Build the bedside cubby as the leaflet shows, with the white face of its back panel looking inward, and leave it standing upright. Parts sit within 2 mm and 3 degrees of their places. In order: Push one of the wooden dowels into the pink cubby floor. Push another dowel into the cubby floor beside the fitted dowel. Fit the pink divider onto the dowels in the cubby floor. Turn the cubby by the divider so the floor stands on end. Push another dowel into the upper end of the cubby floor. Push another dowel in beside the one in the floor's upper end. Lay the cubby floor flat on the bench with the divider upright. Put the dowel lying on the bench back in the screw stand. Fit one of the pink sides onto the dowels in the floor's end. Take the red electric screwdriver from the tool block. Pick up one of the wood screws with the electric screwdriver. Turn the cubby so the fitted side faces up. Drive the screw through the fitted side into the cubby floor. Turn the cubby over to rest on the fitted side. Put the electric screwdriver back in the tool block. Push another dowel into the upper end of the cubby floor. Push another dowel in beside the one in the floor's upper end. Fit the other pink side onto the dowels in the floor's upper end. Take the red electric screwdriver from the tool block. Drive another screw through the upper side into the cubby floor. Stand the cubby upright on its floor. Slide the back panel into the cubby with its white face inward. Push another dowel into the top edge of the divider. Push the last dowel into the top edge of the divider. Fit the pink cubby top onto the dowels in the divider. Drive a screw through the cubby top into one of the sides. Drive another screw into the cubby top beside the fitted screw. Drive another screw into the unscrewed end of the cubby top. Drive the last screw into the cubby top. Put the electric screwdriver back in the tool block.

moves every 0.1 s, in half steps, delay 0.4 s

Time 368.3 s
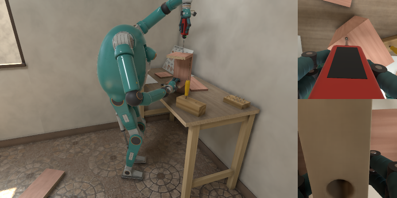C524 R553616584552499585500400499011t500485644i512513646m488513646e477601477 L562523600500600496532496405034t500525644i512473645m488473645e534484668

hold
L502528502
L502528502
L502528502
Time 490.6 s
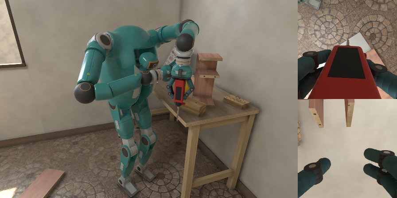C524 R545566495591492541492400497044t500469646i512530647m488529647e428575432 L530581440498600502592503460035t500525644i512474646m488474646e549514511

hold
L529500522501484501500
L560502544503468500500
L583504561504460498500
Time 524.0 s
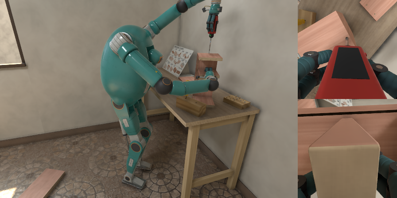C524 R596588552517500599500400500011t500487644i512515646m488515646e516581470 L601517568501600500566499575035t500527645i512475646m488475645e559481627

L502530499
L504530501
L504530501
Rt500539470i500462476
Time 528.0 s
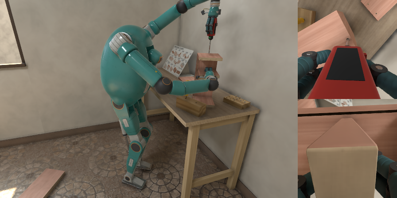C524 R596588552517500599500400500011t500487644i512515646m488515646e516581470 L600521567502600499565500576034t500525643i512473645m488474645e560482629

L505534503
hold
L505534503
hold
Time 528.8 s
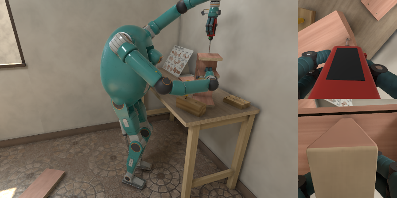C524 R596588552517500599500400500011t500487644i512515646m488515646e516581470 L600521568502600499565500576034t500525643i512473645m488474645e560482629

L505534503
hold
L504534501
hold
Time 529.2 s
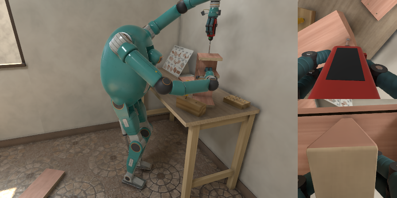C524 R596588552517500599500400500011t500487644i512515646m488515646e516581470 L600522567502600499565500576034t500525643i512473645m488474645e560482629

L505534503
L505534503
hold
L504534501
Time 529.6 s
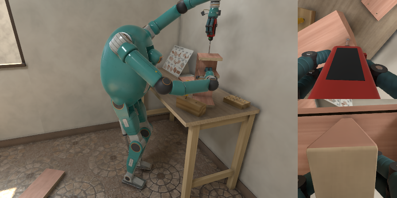C524 R596588552517500599500400500011t500487644i512515646m488515646e516581470 L600522568502600499565500576034t500525643i512473645m488474645e560483629

L504536501
hold
hold
L507516502
L507496502
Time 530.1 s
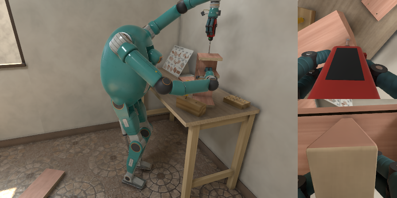C524 R596588552517500599500400500011t500487644i512515646m488514646e516581470 L600522568502600499564500577034t500525643i512473645m488474645e560483629

L503478511502504499500
L500468529501500496500
L496480564497496490500
R501500502 L495504595495492485500
R503496518492500502500 L496514612495490483500
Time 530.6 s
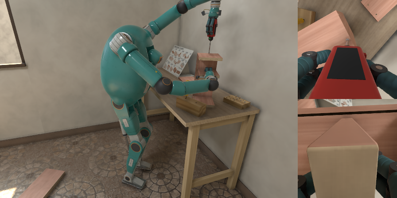C524 R596588552516500599500400500011t500487644i512515646m488515646e516581470 L601520568501600500565499576035t500525644i512473646m488474646e560482629

R506490534482500503500 L494516611495488483500
R508486546478500504500 L495518608495488483500
R506488548478500504500 L496518604493490483500
R506490548476500505500 L496516591493490485500
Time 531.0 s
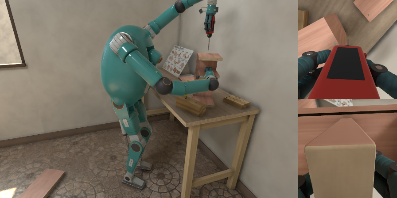C524 R597588553517503599501400503011t500486644i512514646m488514646e517580470 L600519587512599497560495579035t500525644i512473646m488474646e554482649

R508490546476500505500 L495512575496492487500
R507486544476500505500 L496510556497494490500
R506476542476500503500m500464479 L497508539498496494500
R502450529474496504500 L498504520499496498500
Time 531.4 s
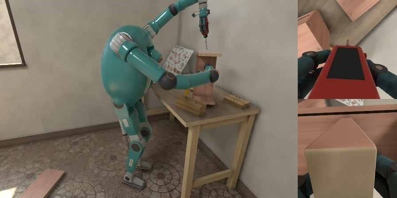C524 R598585562516518597503402517011t500486644i512514646m488514646e523570470 L599521607525597494553492584035t500525644i512473646m488474646e543490671

R497426511471492502500t500543468i500466478m500467480 L500500506
R491438498473484500500
R485470498475474499500
R484492503477470499500
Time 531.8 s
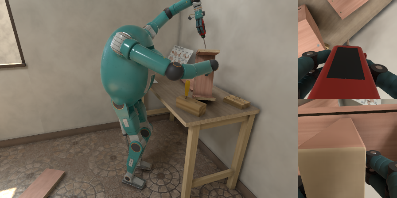C524 R599583571515537592506407536011t500484645i512512645m488512646e532555473 L599523619532595493549490587035t500525644i512473646m488474646e537494679

R487492504479468498500
R485494505480468498500
R484494503480468498500 L498500499
R484496503479468498500
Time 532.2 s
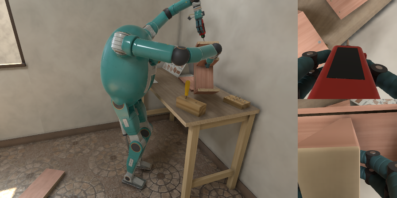C524 R597574572502555583499417555011t500484645i512512645m488512646e537541478 L599523619532595493548490587035t500525644i512473646m488474646e538494678

R484496503480468496500
R482498503484466494500
R482500501486466494500
R480500504488464493500
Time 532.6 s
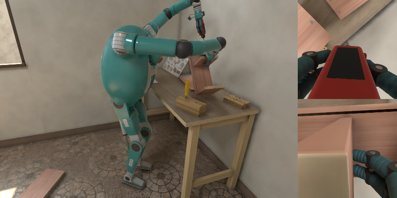C524 R593574573482569570480428566011t500484645i512512645m488512646e541535490 L599523619532595493548490587035t500525644i512473646m488474646e538494678

R480500504489464491500
R480500504491464490500
R482502501491464492500
R482502501489462493500
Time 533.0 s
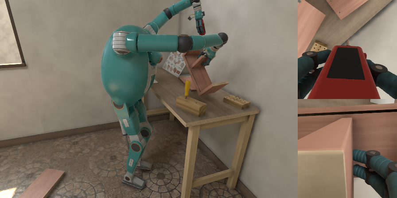C524 R589575573470576557463435566011t500484645i512512645m488512646e542531503 L599523619531595493548490587035t500525644i512473646m488474646e538494678

R480500504489462491500i500467480m500468481
R479500506491464490500
R480502504491464492500
R480502502493464490500
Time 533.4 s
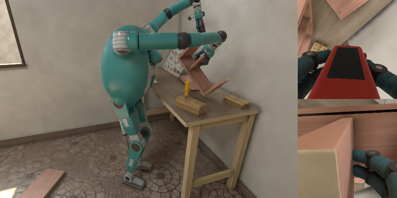C524 R585576574459582540439443555011t500484645i512512645m488512645e542529515 L599523619531595493548490587035t500525644i512473646m488474646e538494678

R480502502495464489500
R480502502497462489500
R480502504497462489500
R478504504497464489500
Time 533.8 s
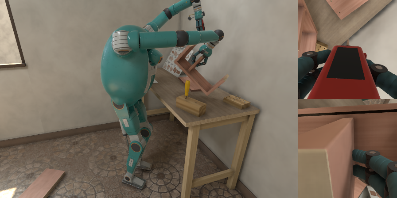C524 R581578574455586526424449541011t500484645i512512645m488512645e541527523 L599523619531595493548490587035t500525644i512473646m488474646e538494678

R478504504498464488500
R480504504498464488500
R480504504498464488500
R478504504500462487500
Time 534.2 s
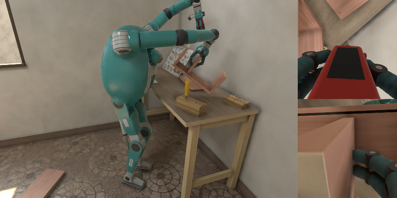C524 R576580575457590511412456518011t500484645i512512645m488512645e541526524 L599523619531595493548490587035t500525644i512473646m488474646e538494678

R480502502500462487500
R480502502500464487500
R478504504501464489500
R478506504503464489500
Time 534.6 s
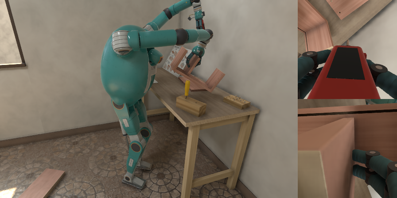C524 R572582576463593499408463493011t500484645i512512645m488512645e541525522 L599523619531595493548490587035t500525644i512473646m488474646e538494678

R478506504505462488500t500544467
R480508502505462490500
R478510503507464489500
R478510503509464489500
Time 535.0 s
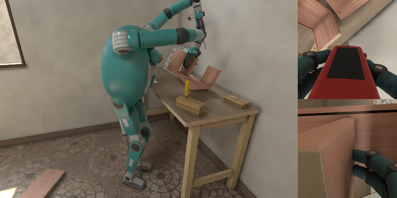C524 R567585576471595490411469466011t500484645i512512645m488512645e541524520 L599523619531595493548490587035t500525644i512473646m488474646e538494678

R478508503510464491500
R478508503508464491500
R480510502507464489500
R480510504509464489500
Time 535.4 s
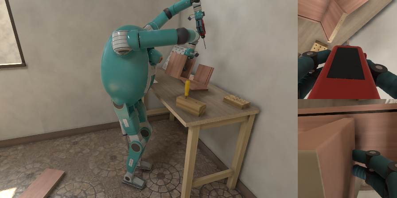C524 R563589577481597487422477441011t500484645i512512645m488512645e542524515 L599523619531595493548490587035t500525644i512473646m488474646e538494678

R478510503512464490500
R477512501512464492500
R480514502513462494500
R480516502515464493500
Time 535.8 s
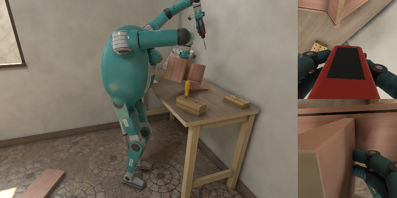C524 R558593577491599489443486419011t500484645i512512645m488512645e542525512 L599523619531595493548490587035t500525644i512473646m488474646e538494678

R480520502517464495500
R479522500517464495500t500544466i500468481m500468482
R479522500518466497500
R480522502518466497500
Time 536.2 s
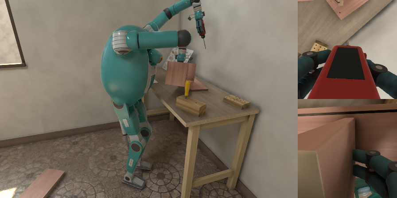C524 R553598578498600496468495405011t500484645i512512645m488512645e542528507 L599523619531595493548490587035t500525644i512473646m488474646e538494678

R482526501518466497500
R485536500518472499500
R489546499516482499500
R495548497515492500500t500545465
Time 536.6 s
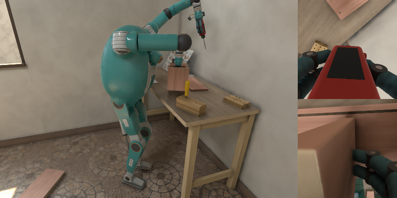C524 R549605578500600506494506400011t500484645i512512645m488512645e542534501 L599523619531595493548490587035t500525644i512473646m488474646e538494678

R498542499513498500500
R500532500504500499500
R501522502496500499500
R499510502489500499500
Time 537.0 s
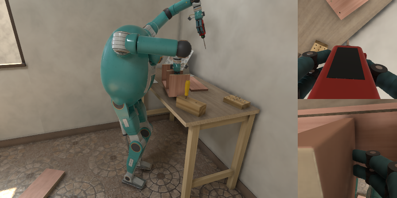C524 R547616578499599516510516402011t500484645i512512645m488512646e541542496 L599524619531595493548490587035t500525644i512473646m488474646e538494678

R499498502487500498500
R498494501491500498500
hold
hold
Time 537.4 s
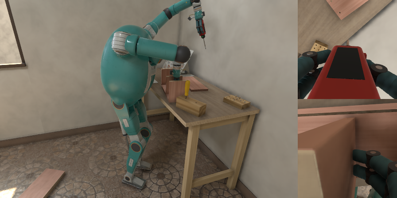C524 R547622579499599513510513401011t500484645i512512645m488512646e541545499 L599523619531595493548490587035t500525644i512473646m488474646e538494678

hold
hold
hold
L496494499
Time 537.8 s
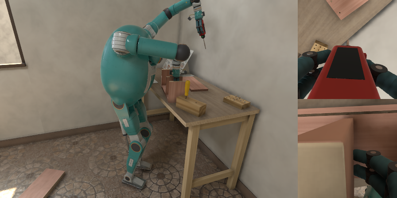C524 R547622579500600508510508401011t500485645i512513646m488512646e541544502 L599524619531595493548490587035t500525644i512473646m488474646e538494678

hold
hold
hold
R499496498493500498500
R500496500487500498500
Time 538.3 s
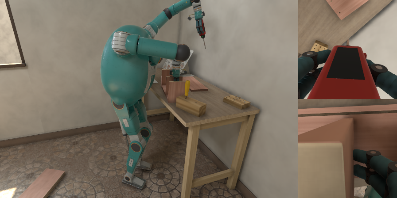C524 R547622579500600508510508401011t500485645i512513646m488512646e541544502 L599523619531595493548490587035t500525644i512473646m488474646e538494678

hold
hold
R499496498
hold
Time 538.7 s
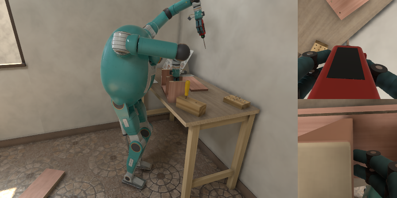C524 R547622579500600502510502401011t500485644i512513646m488513646e542543505 L599523619531595493548490587035t500525644i512473646m488474646e538494678

hold
R500504500496500501500t500535477i500473487m500474487
R500506500t500513494i500490496m500490496
Rt500499500i500501500m500501500 L500498500
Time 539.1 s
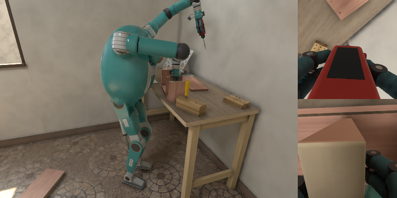C524 R547622579500600502510502401011t500485644i512513646m488513646e542543505 L599523619531595493548490587035t500525644i512473646m488474646e538494678

R499504498t500498500i500502500m500501500
R499502498t500497500i500502500m500502500
Rt500496500i500503500m500503500
Rt500487501i500512500m500514500
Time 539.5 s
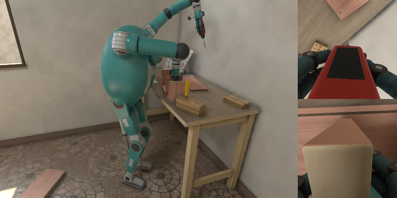C524 R547622579500600500510500400013t500484644i512515646m488514646e542543506 L599523619531595493548490587035t500525644i512473646m488474646e538494678

Rt500486501i500513500m500514500
Rt500491501
Rt500497500
hold
